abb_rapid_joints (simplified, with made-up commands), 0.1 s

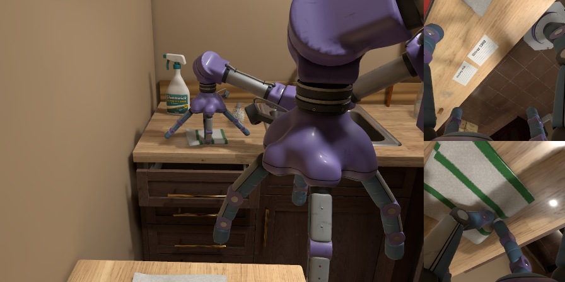R joints 46 18 62 67 -140 -59, 700 -445 930, 0 -1 -100, -25 97 -1, 7, tips 0 -14 179, 146 0 157, 0 12 180, -146 0 157. L joints -5 133 120 -75 77 -88, 444 406 1149, 0 0 -100, 0 -100 0, 195, tips 0 110 179, 110 0 179, 0 -110 179, -110 0 179. Camera 510 821 1456, 13 -91 -39, -99 -14 0
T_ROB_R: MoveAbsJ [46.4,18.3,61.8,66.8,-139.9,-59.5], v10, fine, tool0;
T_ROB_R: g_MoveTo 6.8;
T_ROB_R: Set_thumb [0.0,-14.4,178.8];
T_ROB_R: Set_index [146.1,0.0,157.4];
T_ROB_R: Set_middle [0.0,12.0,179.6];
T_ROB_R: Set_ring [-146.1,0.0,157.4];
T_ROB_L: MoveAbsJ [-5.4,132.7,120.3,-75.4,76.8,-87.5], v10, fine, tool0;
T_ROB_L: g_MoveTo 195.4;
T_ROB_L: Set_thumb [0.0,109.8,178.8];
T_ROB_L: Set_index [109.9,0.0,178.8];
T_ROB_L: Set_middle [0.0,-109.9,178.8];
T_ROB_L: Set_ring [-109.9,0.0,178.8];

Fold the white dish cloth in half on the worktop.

T_ROB_R: MoveAbsJ [46.4,18.3,61.6,66.9,-139.8,-59.6], v10, fine, tool0;
T_ROB_R: g_MoveTo 0.0;
T_ROB_R: Set_thumb [0.0,-9.4,178.8];
T_ROB_R: Set_index [146.4,0.0,157.7];
T_ROB_R: Set_middle [0.0,5.0,180.0];
T_ROB_R: Set_ring [-146.5,0.0,157.7];
T_ROB_L: MoveAbsJ [-5.5,132.9,120.2,-75.2,76.7,-87.5], v10, fine, tool0;
